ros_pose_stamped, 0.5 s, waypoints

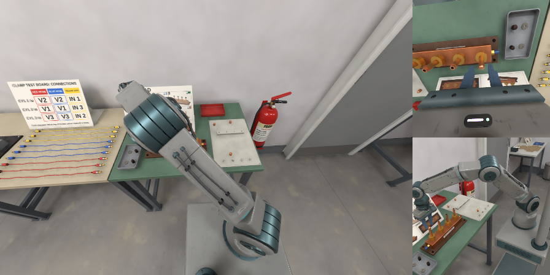R 493 416 164, 0 0 -100, -2 100 0, 30. Base. Head -2 50. Camera 1 147 678, 65 -3 -76, -4 -100 0
pose: {position: {x: 0.4926, y: 0.4160, z: 0.1639}, orientation: {x: -0.012, y: 1.000, z: -0.001, w: 0.002}}
gripper: {position: 0.0300}
base: {forward: 0.0000, left: 0.0000, turn_left: 0.000}
head: {pan: -0.043, tilt: 0.866}

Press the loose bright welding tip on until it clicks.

pose: {position: {x: 0.4931, y: 0.4165, z: 0.1443}, orientation: {x: -0.012, y: 1.000, z: -0.001, w: 0.001}}
base: {forward: 0.0001, left: 0.0000, turn_left: -0.001}
head: {pan: -0.041, tilt: 0.866}
